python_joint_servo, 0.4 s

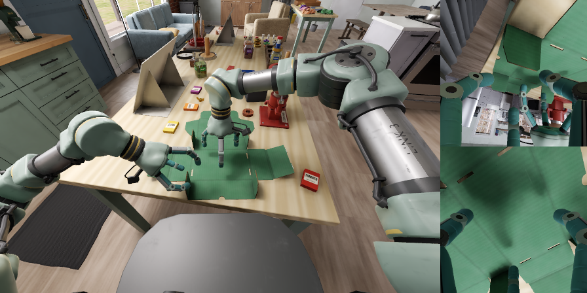R joints 104 8 -114 82 -92 87 100, 505 -1 845, -10 0 -100, -52 86 5, 124, tips 0 -70 147, 60 35 147, -61 35 147. L joints 53 52 -46 135 -116 86 102, 378 97 892, 10 -67 -74, 62 62 -48, 70, tips 0 49 147, 34 -20 147, -36 -21 147. Torso joints 260. Base. Head 0 47. Camera 106 2 1295, 68 0 -73, 0 -100 0
right.servo_j([1.820, 0.137, -1.986, 1.429, -1.608, 1.519, 1.743])
right.gripper.move(0.124)
right.move_thumb(0.000, -0.070, 0.147)
right.move_index(0.060, 0.035, 0.147)
right.move_middle(-0.061, 0.035, 0.147)
left.servo_j([0.933, 0.900, -0.810, 2.356, -2.027, 1.497, 1.783])
left.gripper.move(0.070)
left.move_thumb(0.000, 0.049, 0.147)
left.move_index(0.034, -0.020, 0.147)
left.move_middle(-0.036, -0.021, 0.147)
torso.move(0.260)
base.move(0.000, 0.000, 0.000)
head.move(-0.002, 0.819)

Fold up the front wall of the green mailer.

right.servo_j([1.731, 0.126, -2.013, 1.413, -1.657, 1.441, 1.787])
right.gripper.move(0.125)
right.move_thumb(0.000, -0.071, 0.147)
right.move_index(0.061, 0.036, 0.147)
left.servo_j([0.735, 0.968, -0.715, 2.375, -1.905, 1.209, 1.427])
left.gripper.move(0.055)
left.move_thumb(0.000, 0.039, 0.147)
left.move_index(0.032, -0.019, 0.147)
left.move_middle(-0.033, -0.019, 0.147)
